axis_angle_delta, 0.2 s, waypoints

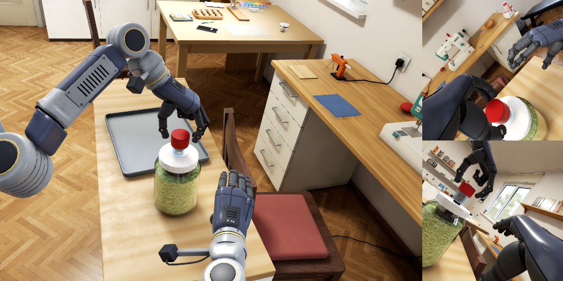R 600 -107 1024, 35 65 -68, 32 60 73, 96, tips 15 -12 123, 21 106 124, 4 106 125, -13 107 122, -28 104 102. L 545 42 1108, 1 -2 -100, -94 34 -2, 53, tips 15 -13 124, 24 -80 125, 6 -80 125, -10 -40 63, -22 -40 57. Base. Camera 326 -532 1581, 36 70 -62, 92 -37 12

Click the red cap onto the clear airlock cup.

right position: 0.0 0.0 0.0
left position: -0.2 0.1 1.4; gripper: 5.7; thumb: 0.0 0.4 0.0; index: 0.0 -0.4 0.0; middle: 0.0 -0.4 0.0; ring: 0.0 0.0 0.1; little: 0.0 0.0 0.1
base: 0.0 0.0 0.0
